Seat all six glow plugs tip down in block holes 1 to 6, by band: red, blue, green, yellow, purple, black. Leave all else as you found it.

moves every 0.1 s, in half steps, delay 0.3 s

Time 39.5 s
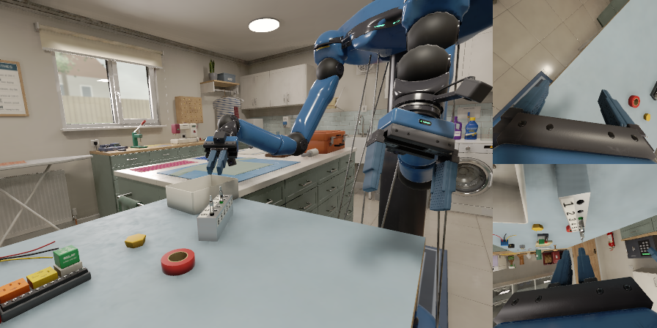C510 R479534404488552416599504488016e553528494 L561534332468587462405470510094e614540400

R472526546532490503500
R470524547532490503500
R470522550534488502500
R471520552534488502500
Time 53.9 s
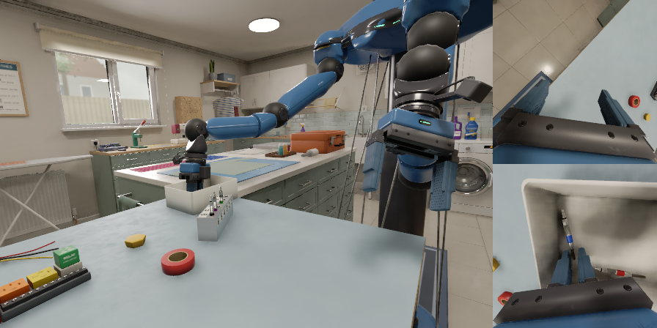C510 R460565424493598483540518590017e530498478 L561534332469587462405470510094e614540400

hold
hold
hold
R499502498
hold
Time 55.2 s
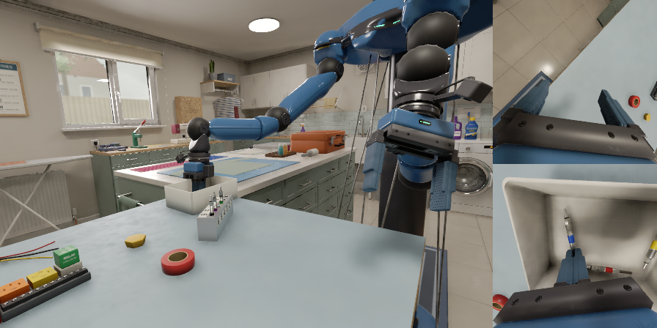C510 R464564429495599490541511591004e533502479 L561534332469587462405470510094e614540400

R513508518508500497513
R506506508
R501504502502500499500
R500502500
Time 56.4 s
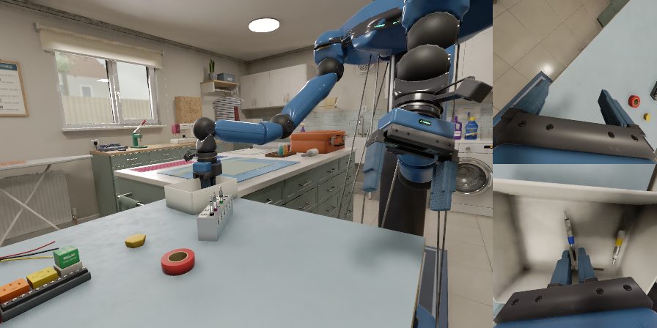C510 R470565438500600500541500591017e537509482 L561534332469587462405470510094e614540400

R460506517
R471508512
R483510508
hold
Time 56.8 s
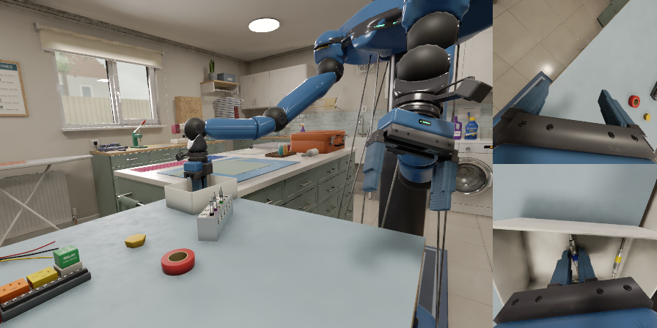C510 R461565442500600500541500591017e530502483 L561534333469587462405470510094e614540400

R497504502
R498504501500500500483
hold
hold
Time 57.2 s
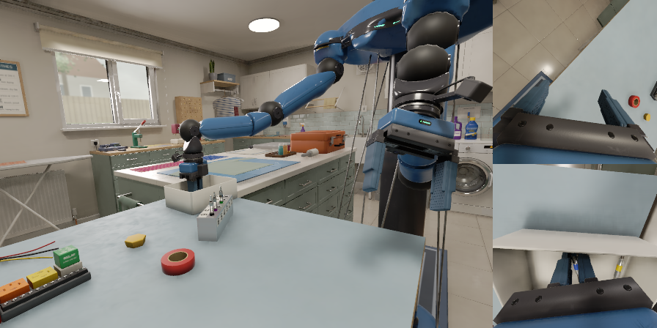C510 R458566443500600500541500591017e527497482 L561534332468587462405470510094e614540400

hold
hold
hold
R499494498
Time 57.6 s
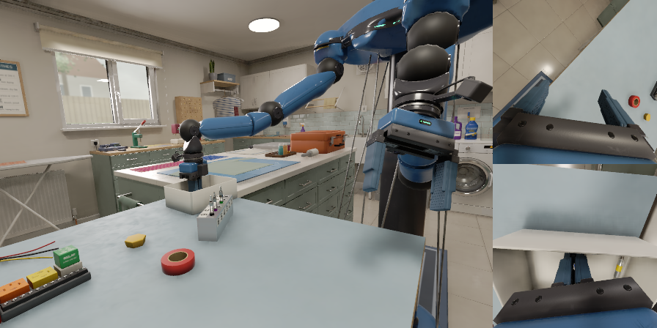C510 R458566443500600500541500591009e527497483 L561534332468587462405470510094e614540400

R499484498
R501464494501498504500
R507444490501498512500
R513430480506496521500
R520422473508494531500
R522418469508494534500
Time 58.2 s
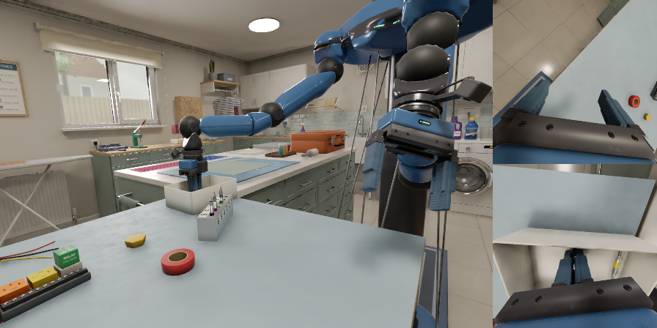C510 R458562443499600500541500591009e528499483 L561534333469587462405470510094e614540400

R522420469510494533500
R522432469511494534500
R522448469509494536500
R520466470508494534500
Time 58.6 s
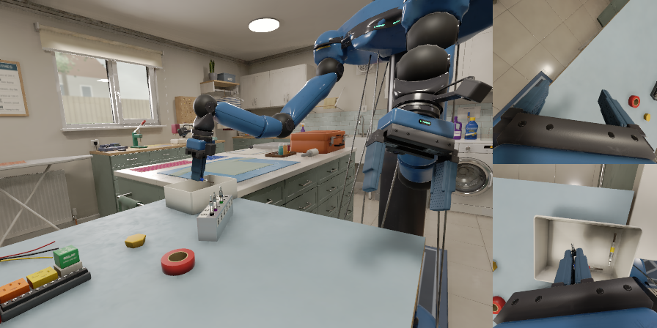C510 R462545437478597504537505593009e538509480 L561534332469587462405470510094e614540400

R519480468508494534500
R519492468509494536500
R522498469509492536500
R522500469508492534500
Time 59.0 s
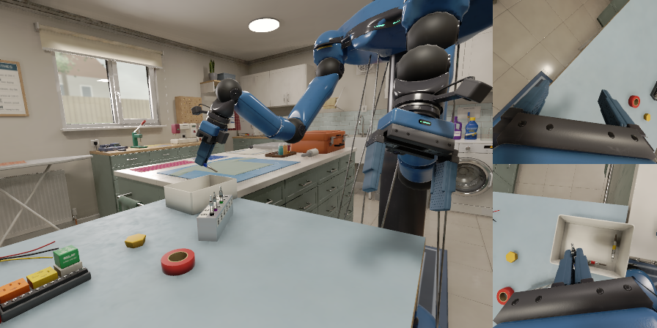C510 R466532431453588509531507595009e547514476 L561534332469587462405470510094e614540400

R520502470508494534500
R520502470508494534500
R522502469508494534500
R522500469508494534500
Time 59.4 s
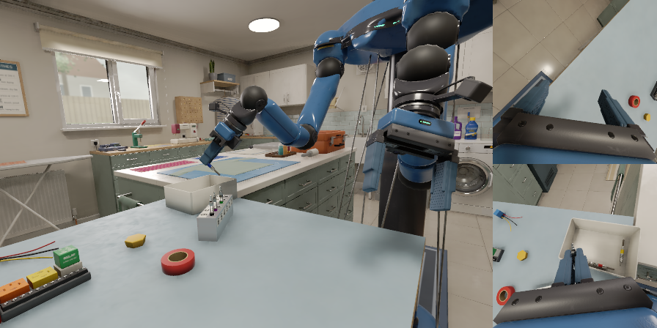C510 R471531424432572511524508597009e557520475 L561534332469587462405470510094e614540400

R522500469508492534500
R522504469509492536500
R520506470508494537500
R521512472506494535500
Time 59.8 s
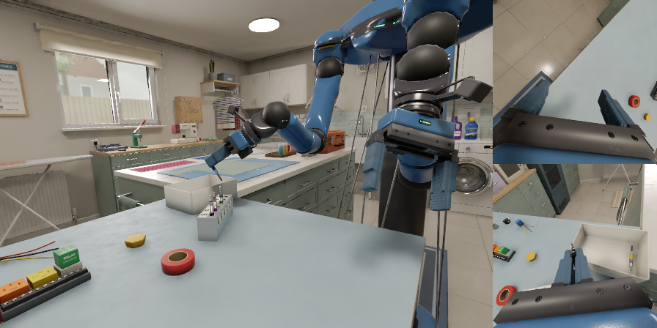C510 R475530417415551512518507598009e566525475 L561534332469587462405470510094e614540400

R522516469508492534500
R522518469508492534500
R520518470507494532500
R518514477505494524500
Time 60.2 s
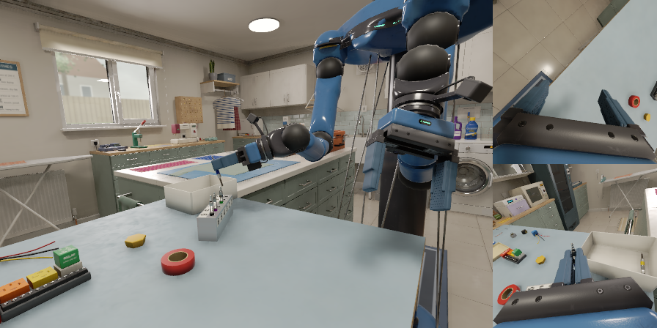C510 R480531410404526509511505599009e572527476 L561534332469587462405470510094e614540400

R511508484504496515500
hold
R502502499501500502500
hold
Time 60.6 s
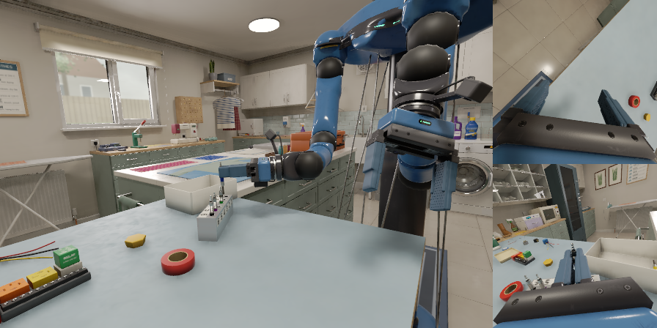C510 R484535404400503505505501600009e575527474 L561534332469587462405470510094e614540400

R500502500
hold
R498508501
R498514501
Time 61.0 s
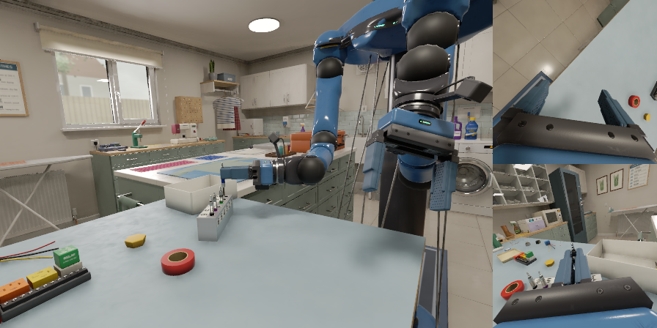C510 R485535403400500505505500600009e575527474 L561534333469587462405470510094e614540400

R498518501
R500518500
R500522500
R500524500
R500526500
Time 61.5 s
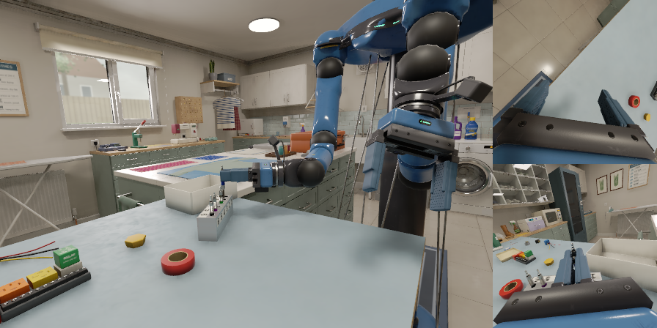C510 R485537403400500505505500600009e575527473 L561534332469587462405470510094e614540400

R500526500
R500526500
R500526500
R500524500
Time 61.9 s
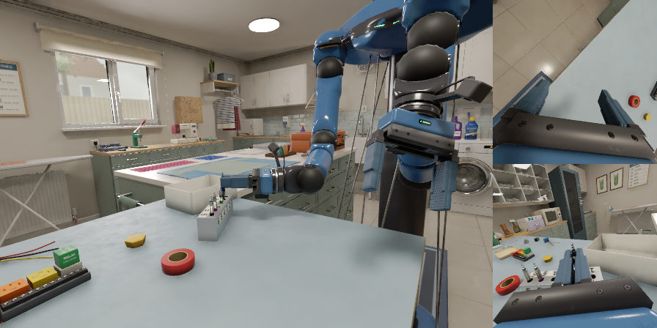C510 R485542403400500505505500600009e574526472 L561534332469587462405470510094e614540400

R500520500500502500500
R500516500
R500510500
R500506500
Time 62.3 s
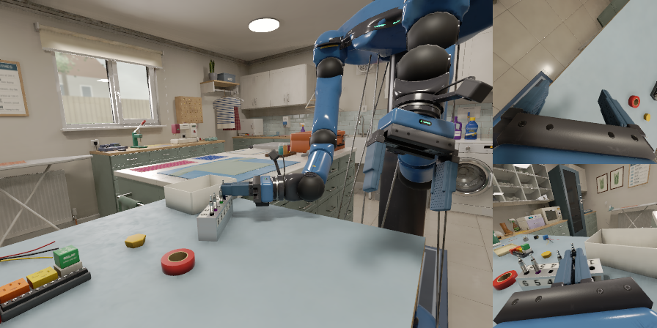C510 R485547403400500504504500600009e574525471 L561534332469587462405470510094e614540400

hold
hold
R500502500500500500510
R500502500500500500507
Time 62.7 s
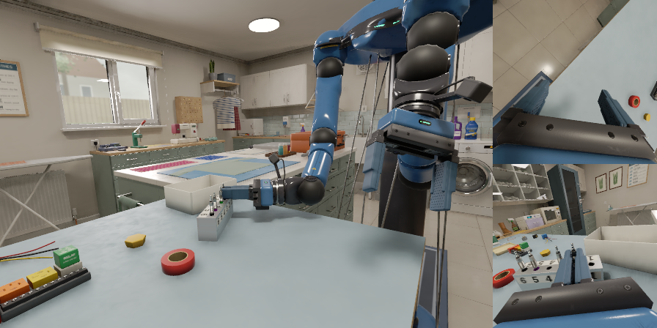C510 R485549403400500505505500600009e573524470 L561534332469587462405470510094e614540400

hold
hold
hold
R499504498
hold
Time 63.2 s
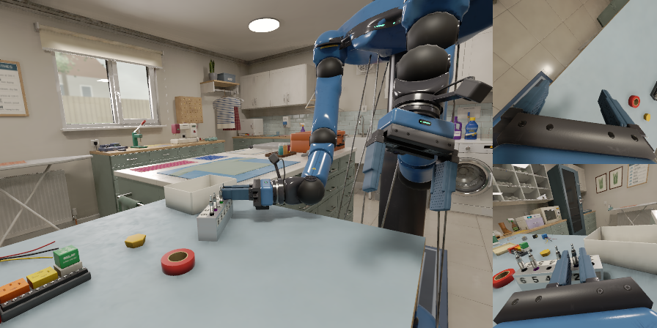C510 R485549403400500505505500600017e573524470 L561534333469587462405470510094e614540400

hold
hold
hold
hold
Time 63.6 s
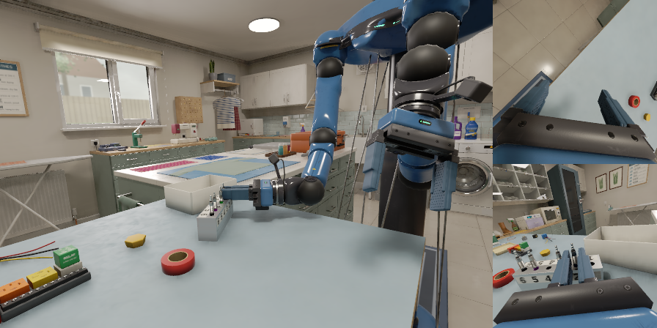C510 R485549403400500505505500600016e573524470 L561534332469587462405470510094e614540400

R500498500 L500498500
R500484500e502484503 L500484500e495480494
R500472500e501466502 L500470500e496464495
R500466500e500460500 L500464500e498458497
R500474500e501470502 L501472502e498468497
R502486499e501484502 L501486502e496482495
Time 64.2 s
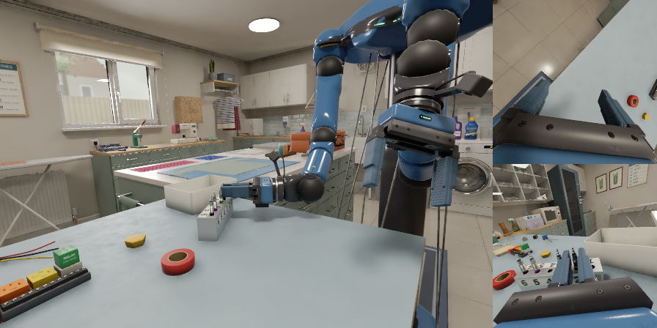C510 R484546403400500505505500600016e573523470 L561531332469587462405470510094e614539400

hold
hold
hold
hold
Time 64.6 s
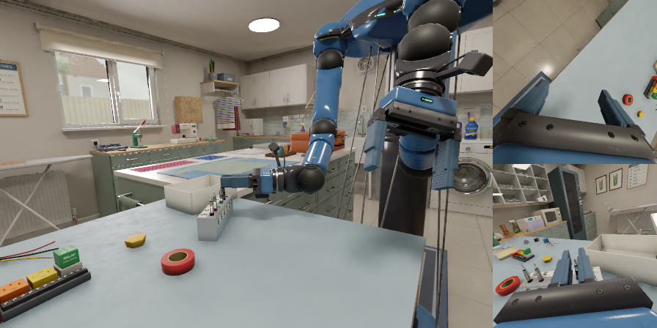C510 R485541404400500505505500600016e573515470 L561526333468587462405470510094e614532400

R498466507499502496500
R496434515497506490500
R493428530494510479500
R491440542493512470500
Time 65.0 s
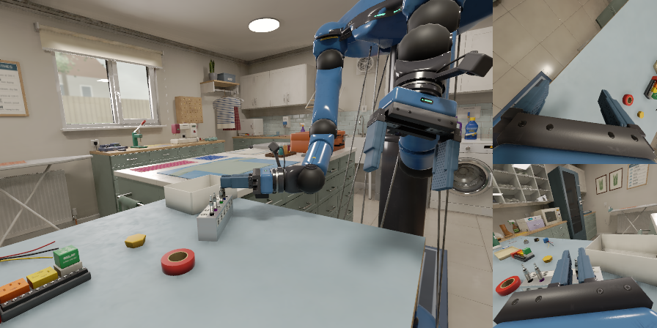C510 R485540403400500505505500600016e573516470 L561526332469587462405470510094e614532400

R489466546493514468500
R489492546493516468500
R489502546492516469500
R489502546492516469493
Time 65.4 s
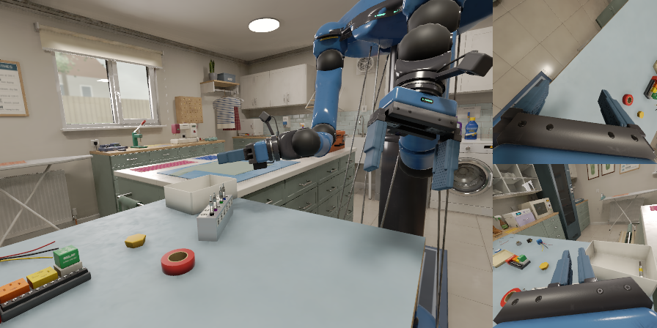C510 R483525411402518512513503599016e574520475 L561526333468587462405470510094e614532400

R490502547492516466500
R490504547492516466484
R490506547493516468500
R490510547493516468500
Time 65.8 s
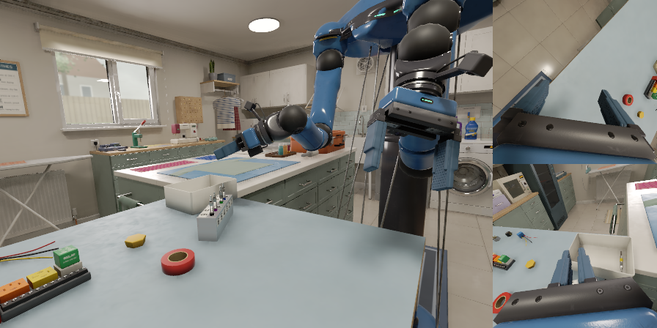C510 R481525421412543521525504597016e571520477 L561526332469587462405470510094e614532400

R490518547492516466500
R492526546492516466500
R492532546492516466500
R490538547492516466500
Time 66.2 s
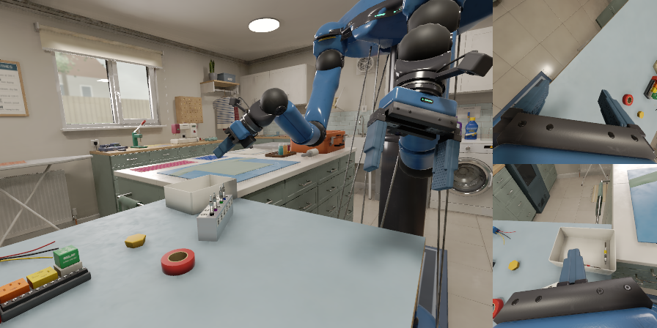C510 R479527431429564528537501593000e565517477 L561526333468587462405470510094e614532400

R490542547493516468500
R490542547493516468500
R492542546492516466500
R491540544492516466500
